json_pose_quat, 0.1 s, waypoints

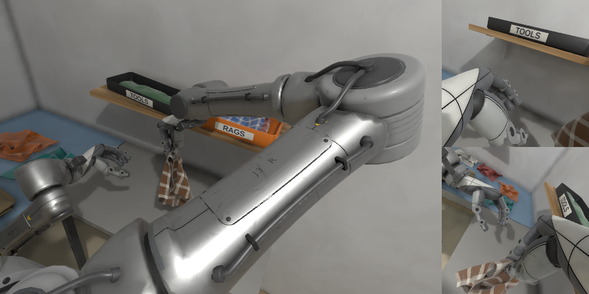R 557 -48 313, -3 0 -100, 25 97 -1, 0, tips 17 41 135, 24 54 136, 8 53 136, -11 52 132. L 517 86 235, 60 -54 -59, -75 -64 -17, 42, tips 14 -22 134, 25 -80 135, 7 -80 135, -12 -80 131. Base. Camera 62 -352 752, 78 25 -57, 38 -91 13
{"right": {"position": [0.557, -0.048, 0.313], "rotation": [0.015, -0.124, -0.992, 0.004], "gripper": 0.000, "thumb": [0.017, 0.041, 0.135], "index": [0.024, 0.054, 0.136], "middle": [0.008, 0.053, 0.136], "ring": [-0.011, 0.052, 0.132]}, "left": {"position": [0.517, 0.086, 0.235], "rotation": [0.117, 0.793, -0.408, 0.438], "gripper": 0.042, "thumb": [0.014, -0.022, 0.134], "index": [0.025, -0.080, 0.135], "middle": [0.007, -0.080, 0.135], "ring": [-0.012, -0.080, 0.131]}, "base": [0.000, 0.000, 0.000]}

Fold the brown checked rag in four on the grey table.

{"right": {"position": [0.563, -0.052, 0.344], "rotation": [0.020, -0.139, -0.990, 0.002], "thumb": [0.019, 0.063, 0.125], "index": [0.021, 0.040, 0.130], "middle": [0.006, 0.045, 0.132], "ring": [-0.011, 0.051, 0.132]}, "left": {"position": [0.504, 0.065, 0.241], "rotation": [0.132, 0.788, -0.313, 0.513], "thumb": [0.014, -0.021, 0.134], "middle": [0.007, -0.079, 0.135]}, "base": [0.000, 0.000, 0.001]}
